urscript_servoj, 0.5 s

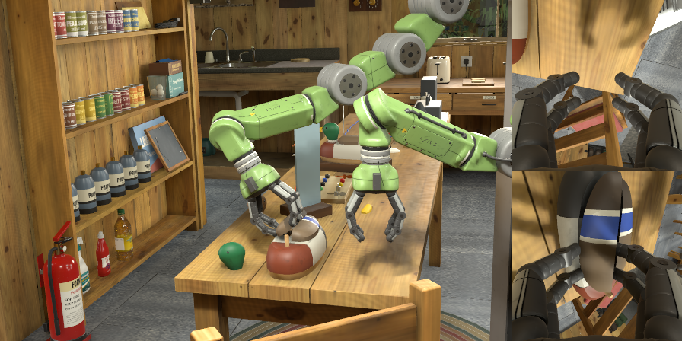R joints -1 43 14 24 154 131 -6, 556 -102 888, -39 36 -85, -66 54 52, 35, tips 19 -25 146, 18 26 145, -18 24 146, -18 -25 145. L joints -16 -6 27 95 113 154 103, 440 102 910, 2 1 -100, -89 45 -1, 43, tips 18 30 147, 18 -29 147, -18 -29 146, -18 30 147. Torso joints 786. Base. Camera 1131 1282 1375, -34 -91 -23, -93 35 -4
servoj([-0.0112, 0.7443, 0.2457, 0.4258, 2.6877, 2.2889, -0.1058]) # right
rq_move(185) # right
set_thumb([0.019, -0.025, 0.146]) # right
set_index([0.018, 0.026, 0.145]) # right
set_middle([-0.018, 0.024, 0.146]) # right
set_ring([-0.018, -0.025, 0.145]) # right
servoj([-0.2717, -0.1007, 0.4637, 1.6649, 1.9793, 2.6954, 1.7967]) # left
rq_move(168) # left
set_thumb([0.018, 0.030, 0.147]) # left
set_index([0.018, -0.029, 0.147]) # left
set_middle([-0.018, -0.029, 0.146]) # left
set_ring([-0.018, 0.030, 0.147]) # left
set_torso([0.786])
set_base([0.000, 0.000, 0.0000])

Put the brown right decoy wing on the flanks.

servoj([-0.0112, 0.7459, 0.2440, 0.4248, 2.6878, 2.2884, -0.1052]) # right
rq_move(171) # right
set_thumb([0.019, -0.029, 0.146]) # right
set_index([0.018, 0.029, 0.146]) # right
set_middle([-0.018, 0.027, 0.146]) # right
set_ring([-0.018, -0.029, 0.146]) # right
rq_move(169) # left
